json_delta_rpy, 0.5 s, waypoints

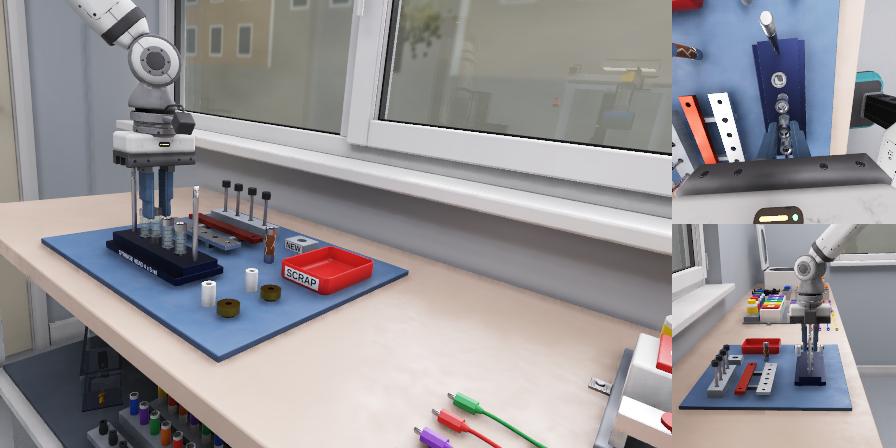R 449 -214 95, 1 0 -100, -100 2 -1, 17. Base. Camera 68 -847 284, 78 57 -26, 61 -79 10

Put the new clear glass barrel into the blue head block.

{"arm": {"position": {"x": 0.0, "y": 0.1, "z": -8.9}, "rotation": {"roll": -0.3, "pitch": -0.1, "yaw": 0.3}, "grip": 0.31}, "base": {"forward": 0.2, "left": 0.0, "turn_left": 0.0}}
